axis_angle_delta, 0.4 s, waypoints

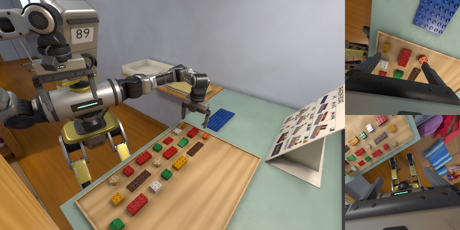R 271 -45 319, 0 0 -100, 0 -100 0, 110. L 297 419 78, -2 -3 -100, 93 37 -3, 110. Base. Camera 793 -50 563, -69 47 -56, 56 83 1

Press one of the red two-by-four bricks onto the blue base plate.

right position: 0.0 0.0 0.0
left position: 0.5 -1.1 -0.2; rotation: 0.24 -0.15 -0.96 5.7
base: 0.0 0.0 0.0
